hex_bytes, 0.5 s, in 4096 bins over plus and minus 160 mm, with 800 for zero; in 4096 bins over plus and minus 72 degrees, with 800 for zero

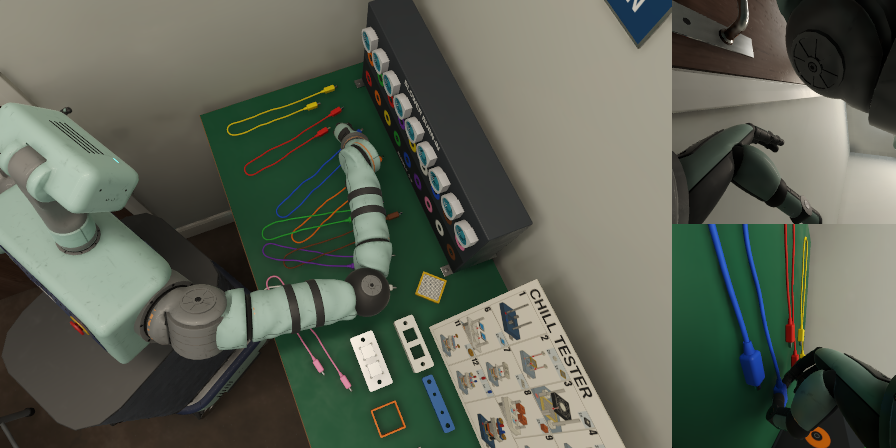R 49 1065 587, 44 77 47, -73 0 69, 3, tips 15 27 91, 15 48 92, 6 37 55. L -519 874 485, 69 -72 5, 62 55 -56, 81, tips 13 10 103, 18 -89 104, 3 -90 105. Base. Camera 1875, 0 95 31, 100 0 0

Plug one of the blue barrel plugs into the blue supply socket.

78F4CF6178FB807923FFF80080080080080080080080D7ED800800800800800800000800800800800800800800800800800800800
